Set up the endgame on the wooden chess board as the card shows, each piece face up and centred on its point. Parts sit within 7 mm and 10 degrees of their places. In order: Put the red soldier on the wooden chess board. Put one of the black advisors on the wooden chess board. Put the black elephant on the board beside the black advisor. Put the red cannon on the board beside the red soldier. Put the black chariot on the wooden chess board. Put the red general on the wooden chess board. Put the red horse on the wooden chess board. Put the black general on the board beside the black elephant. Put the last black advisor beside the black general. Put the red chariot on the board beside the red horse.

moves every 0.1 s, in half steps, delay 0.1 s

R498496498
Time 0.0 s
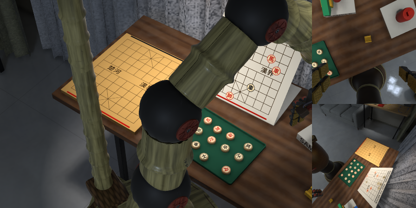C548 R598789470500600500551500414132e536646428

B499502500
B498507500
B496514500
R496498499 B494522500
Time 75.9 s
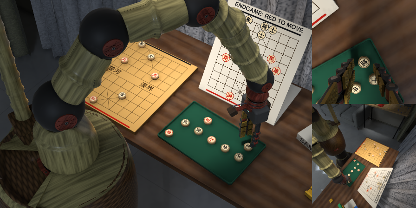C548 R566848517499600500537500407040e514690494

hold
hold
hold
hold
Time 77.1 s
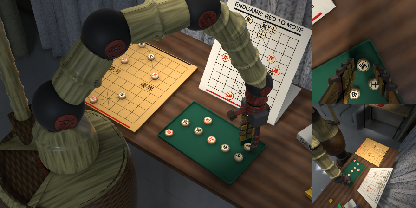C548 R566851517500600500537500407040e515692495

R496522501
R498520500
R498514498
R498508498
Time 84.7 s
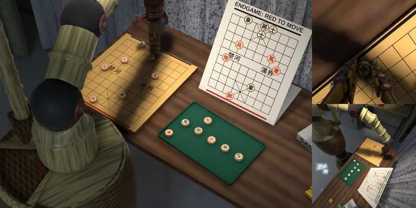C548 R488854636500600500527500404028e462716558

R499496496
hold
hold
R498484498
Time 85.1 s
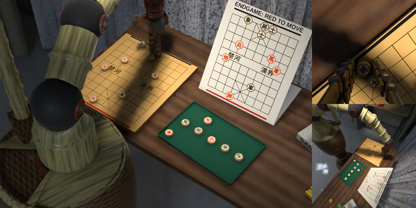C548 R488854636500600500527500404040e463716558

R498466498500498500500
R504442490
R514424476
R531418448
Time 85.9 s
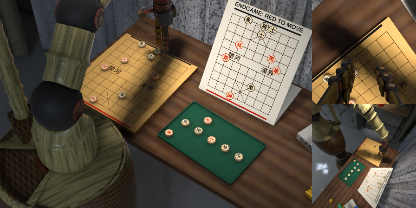C548 R497834621500600501529501404040e467693547

R565482381498494500500
R565486381498494500500
R565490379498494500500
R563494379498494500500
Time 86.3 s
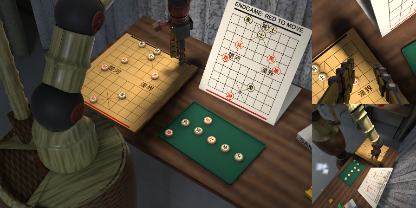C548 R511830597500600501533501406040e475682534

R561496378498494500500
R561498378498494500500
R563500379498494500500
R561500378498494500500
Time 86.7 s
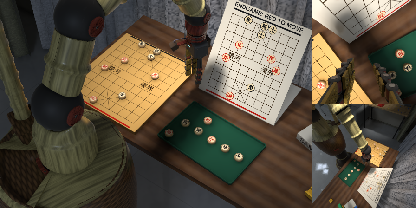C548 R524829572499600501537502407040e483676522

R561502378498494498500
R561504378498494498500
R561508378498494500500
R559512378496494499500
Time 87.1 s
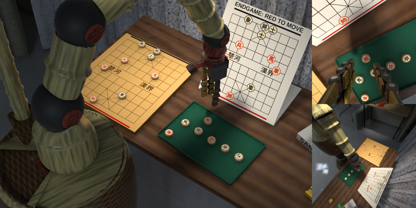C548 R537830546500600502541502409040e492673508

R559518378496494497500
R558530384498494498500
R555542390
R544556408498498500500
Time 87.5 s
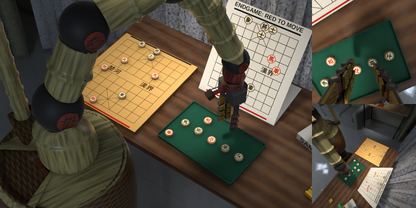C548 R549834522500600501545501411040e502675496

R531562436498498498500
R516560464498498498500
R509548485
R501530496
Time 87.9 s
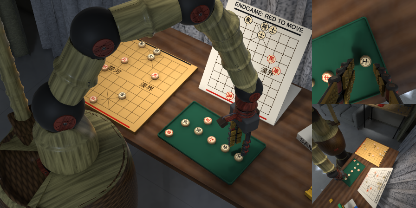C548 R556847507499600501547501412040e511684489

hold
hold
hold
R498498498
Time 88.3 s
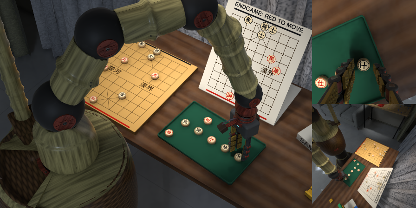C548 R557851507500600500547500412040e512688490

hold
hold
R498500500
hold
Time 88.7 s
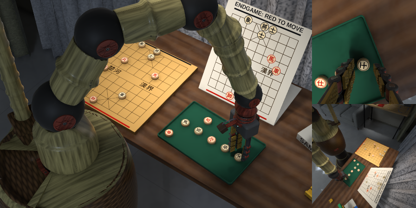C548 R557851507500600500547500412040e513688490

R498498500
hold
R498496500
R498498500
R498506500
R498516500
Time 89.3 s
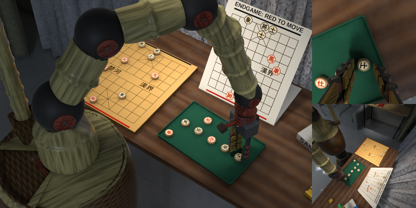C548 R556852507500600500547500412040e513688490

R498520500
R500518500
R500514500
R498510498
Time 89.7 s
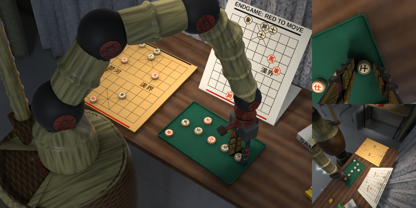C548 R557856507500600500547500412040e514692491

hold
hold
hold
hold
hold
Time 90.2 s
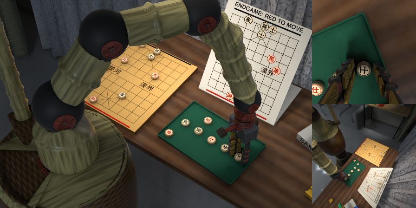C548 R557857507500600500547500412040e515693491

R498496500
hold
hold
hold
R498496500500500500460
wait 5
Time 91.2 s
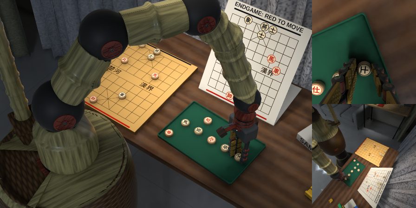C548 R556857508500600500547500412028e515693491

hold
hold
R498492498
R498484498
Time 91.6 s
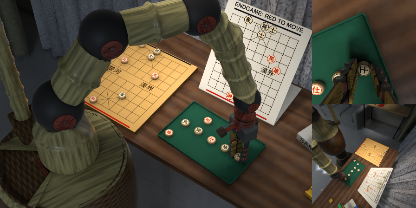C548 R556857507500600500547500412027e515693491

R498474500
R498464500
R498466500
hold
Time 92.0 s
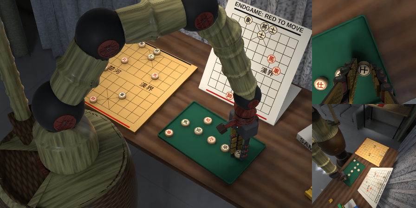C548 R557852508501600500547500412027e513689490

R498496498
hold
hold
R496478501500498500500
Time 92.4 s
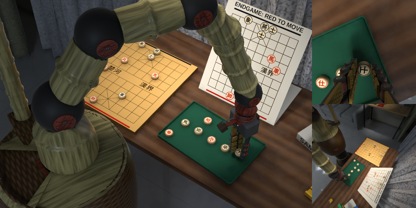C548 R557851507500600500547500412027e512688490

R492456509500496500500
R485438528500488500500
R471434550500478500500
R458438578500466500500
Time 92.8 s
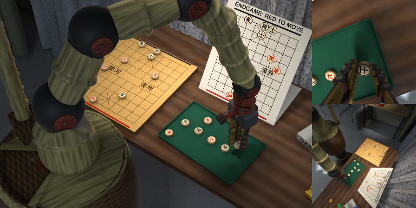C548 R554842511500600500552500415027e509682491

R449448601500456502500
R442462614500448502500
R442472618500444500500
R440480618502440502500
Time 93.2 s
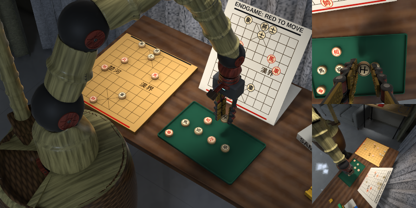C548 R544832533500600499577499437027e498674501

R440486616502436502500
R440490616502434502500
R440492618502432500500
R438494617502430500500
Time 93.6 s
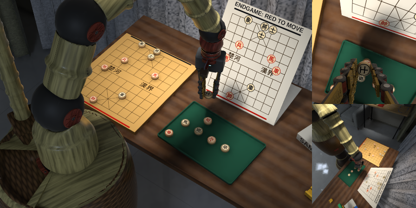C548 R532830558500600499598500478027e489674514

R438496617504428501500
R438498617502430502500
R440500616502432502500
R440502616502434500500
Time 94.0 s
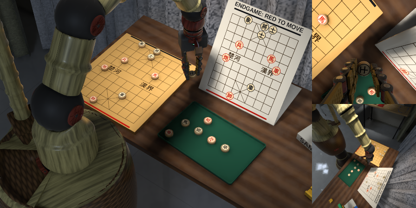C548 R519830583500600499596500528027e481678527

R440506616504436501500
R440512616502438500500
R440518614502444500500
R443530610502450500500
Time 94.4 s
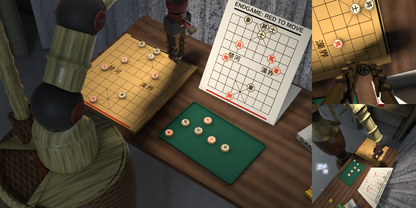C548 R506832608500600499573501568027e473687540

R449538601504458501500
R461550577504468501500
R473554552504476501500
R486548526
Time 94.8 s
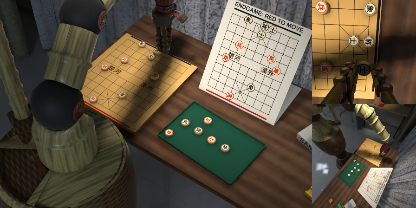C548 R497842628500600499551501586027e467702552

R494536509504496501500
R500518498
hold
hold
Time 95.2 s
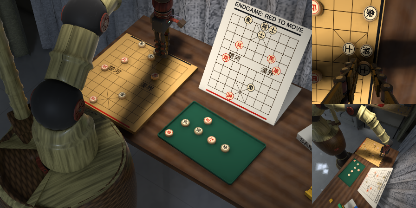C548 R495849630500600500548500588027e467710555

hold
hold
hold
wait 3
R501502496
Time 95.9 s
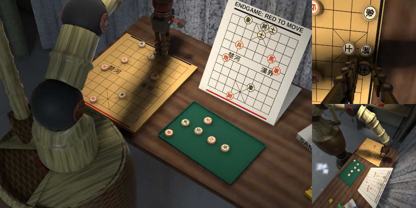C548 R495849630500600500548500588027e467710555

R501510496
R501516496
R500514498
R500510498
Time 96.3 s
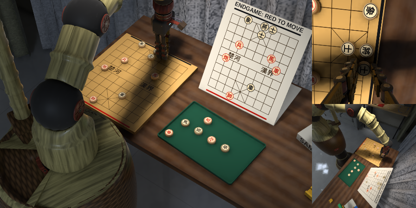C548 R496852630500600500548500588027e467712555

R498504498
R499500496
hold
hold
hold
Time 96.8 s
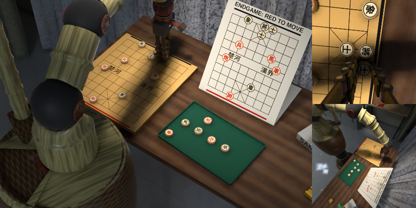C548 R496853630500600500548500588027e467714555

R499496496500500500510
R499496496500500500508
hold
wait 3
R500492498
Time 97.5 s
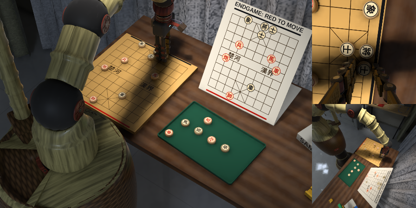C548 R496853630500600500548500588035e467714555

R500476498
R501456496500502498500
R501432482500516498500
R500420462500534500500
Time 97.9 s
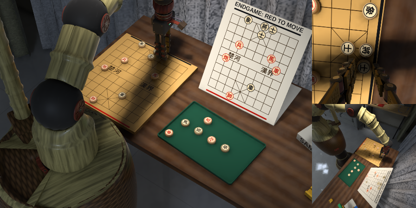C548 R496850630500600500548500587035e467710555

R505424436500556502500
R506442418498572502500
R505460412498580502500
R504472416498580500500
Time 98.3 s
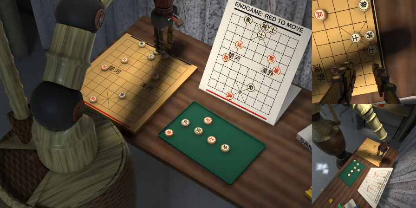C548 R497835618500600501577500564035e467693547

R501482419498580500500
R501484423498580502500
R500488425500580502500
R502490427500580500500
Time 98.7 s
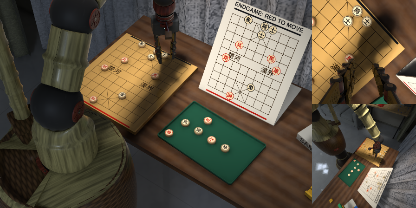C548 R497831602500600500599500511035e468682538

R500492427498578500500
R500494429498578502500
R499496431500580502500
R501498431500580500500
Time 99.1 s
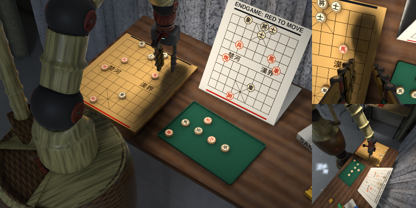C548 R497830587500600500589500455035e468676531

R501498431498580500500
R500500429498580500500
R500500429500580500500
R500502427500578500500
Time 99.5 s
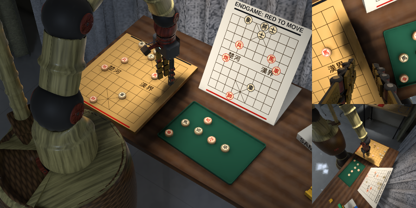C548 R498831573500600500549500413035e470672525

R500504427500578500500
R500510425500580502500
R501514423500580502500
R499518419498578500500
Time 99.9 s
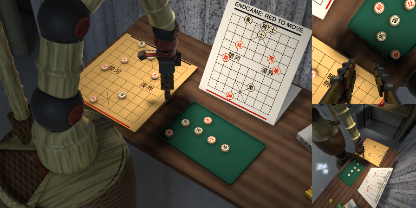C548 R498832558500600501493501400035e472669519

R502528417498576500500
R501540419500574500500
R501552433500564500500
R500558453500548500500
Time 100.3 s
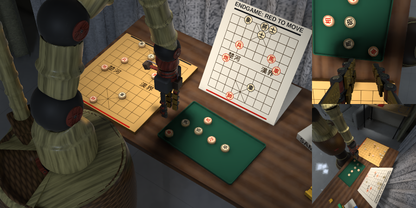C548 R498839541500600500441500420035e476671514

R500552474498528498500
R500538488
R499518496
Re499512494
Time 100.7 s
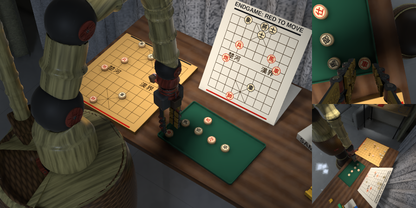C548 R499850535500600499423500436035e482679516

hold
R499496496502500500500
hold
hold
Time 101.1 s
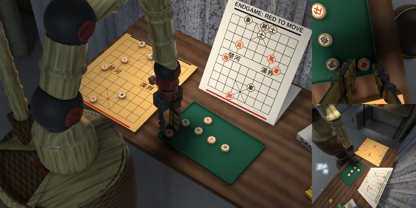C548 R498851534500600500423500436035e481680516

R502506500
R500516498
R500520498
R500516498
